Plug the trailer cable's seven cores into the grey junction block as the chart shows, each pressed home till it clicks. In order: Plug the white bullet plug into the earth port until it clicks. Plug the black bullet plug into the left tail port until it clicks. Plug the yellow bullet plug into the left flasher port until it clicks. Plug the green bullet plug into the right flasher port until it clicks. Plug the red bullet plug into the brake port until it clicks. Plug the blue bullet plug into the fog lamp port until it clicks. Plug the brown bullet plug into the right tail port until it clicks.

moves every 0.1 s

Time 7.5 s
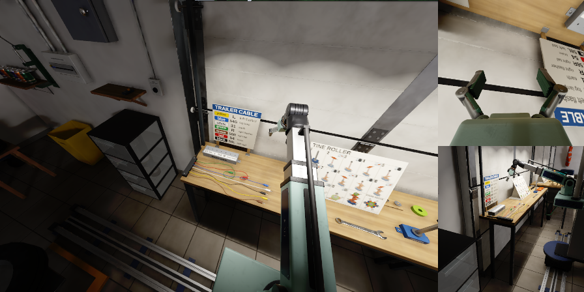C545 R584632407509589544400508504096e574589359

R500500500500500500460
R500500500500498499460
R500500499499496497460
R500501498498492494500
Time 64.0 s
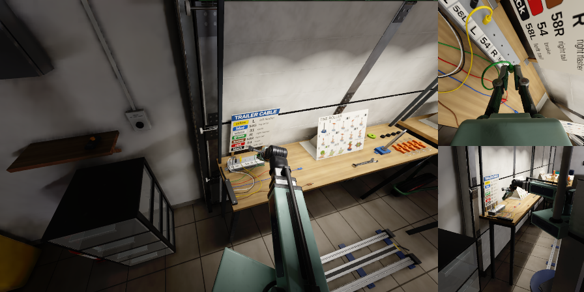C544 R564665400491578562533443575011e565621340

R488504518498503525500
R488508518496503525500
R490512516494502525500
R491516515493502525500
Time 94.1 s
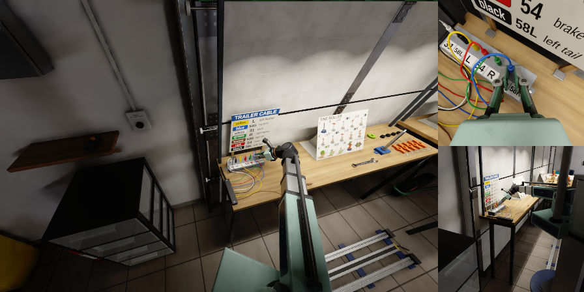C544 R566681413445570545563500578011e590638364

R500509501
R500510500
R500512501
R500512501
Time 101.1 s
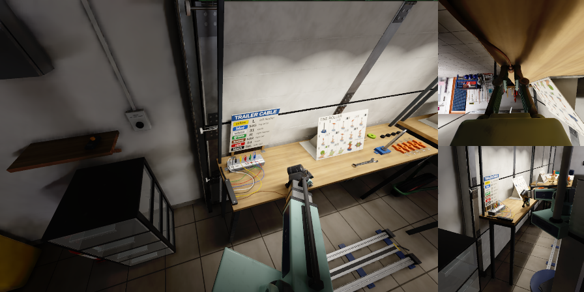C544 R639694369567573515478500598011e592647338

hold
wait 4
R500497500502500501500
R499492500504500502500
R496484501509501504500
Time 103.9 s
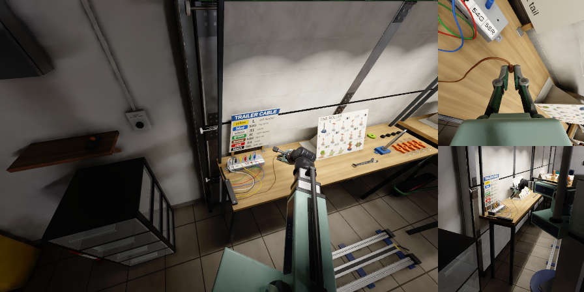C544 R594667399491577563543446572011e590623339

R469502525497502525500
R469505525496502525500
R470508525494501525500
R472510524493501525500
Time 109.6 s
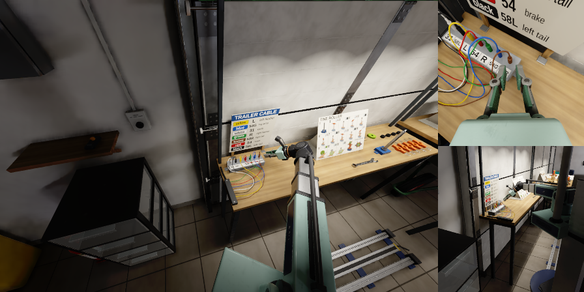C544 R582672410445568548565500576019e604632360

R528462482500500500540
R525465484500500500540
R521471487500500500540
R516478491500500500540
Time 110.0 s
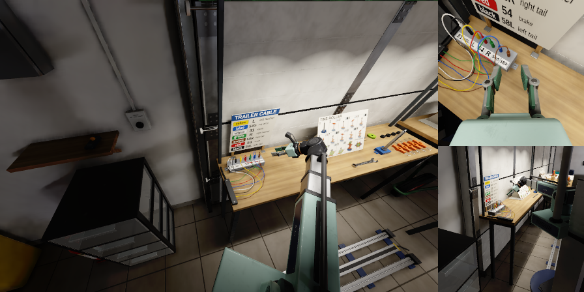C544 R590660404445568548565500576052e610622355

R511485494500500500540
R507491497500500500537
hold
hold
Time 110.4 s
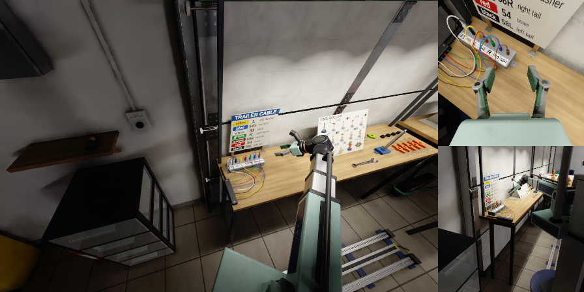C544 R593656403445568548565500576074e613618353

hold
hold
hold
hold
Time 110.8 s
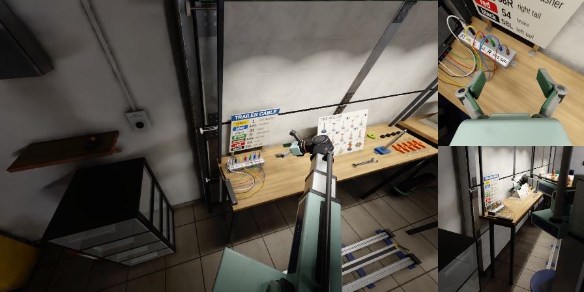C544 R593656403445568548565500576096e613618353

hold
hold
hold
hold
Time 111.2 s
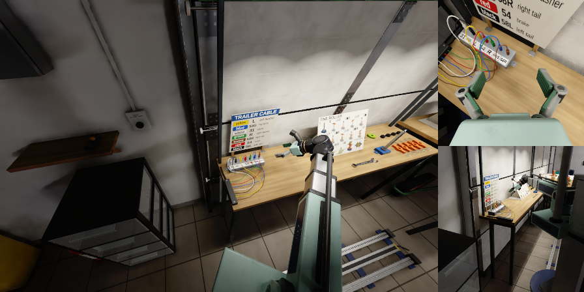C544 R593656403445568548565500576096e613618353

hold
hold
hold
hold
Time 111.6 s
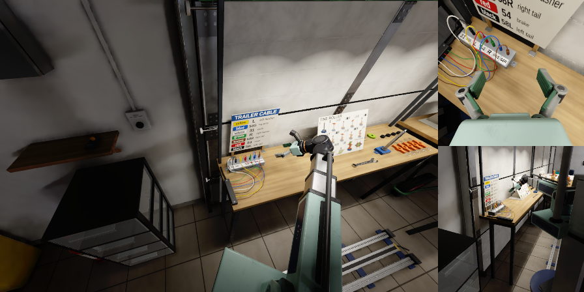C544 R593656403445568548565500576096e613618353

done
